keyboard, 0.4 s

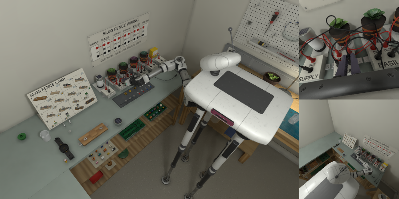R -114 1236 1268, -61 54 58, 69 1 72, 10. Base. Camera 2166, 7 76 65, 100 -9 0

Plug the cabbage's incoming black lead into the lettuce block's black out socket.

> x10
